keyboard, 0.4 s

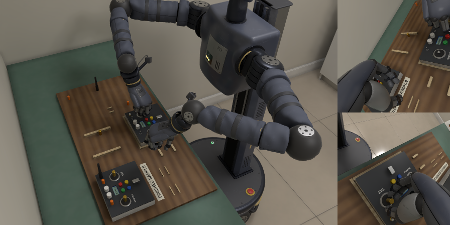R -110 946 1001, -23 95 21, 70 31 -64, 17, tips 15 31 125, 24 63 125, 6 63 125, -10 40 66, -21 39 60. L -21 881 746, 0 100 0, 98 0 -18, 23, tips 15 -28 125, 23 -66 126, 7 -66 125, -10 -40 66, -22 -39 60. Base. Camera 1018, 1 69 72, 100 -1 0

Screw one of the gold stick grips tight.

R> d1 w1 q47 x1 L> x1
